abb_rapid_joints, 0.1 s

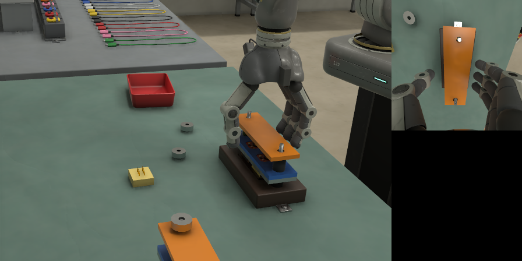R joints 16 23 32 118 -30 52 -150, 505 95 103, -3 0 -100, -95 31 3, 91, tips 0 -64 176, 30 50 178, 0 50 178, -30 50 178. Torso joints 687. Camera 1179 768 552, -54 -72 -43, -81 58 5
MoveAbsJ [16.1,22.6,32.0,118.1,-29.7,52.5,-150.3], vmax, fine, tool0;
g_MoveTo 90.8;
Set_thumb [0.0,-64.1,175.9];
Set_index [30.3,49.7,178.1];
Set_middle [0.0,50.0,178.2];
Set_ring [-30.3,50.4,178.2];
Set_torso [687.4];

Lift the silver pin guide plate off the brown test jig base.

MoveAbsJ [14.9,25.1,30.7,118.8,-30.9,48.9,-147.5], vmax, fine, tool0;
g_MoveTo 77.2;
Set_thumb [0.0,-53.0,175.9];
Set_index [30.3,45.7,178.1];
Set_middle [0.0,45.9,178.2];
Set_ring [-30.3,46.2,178.2];
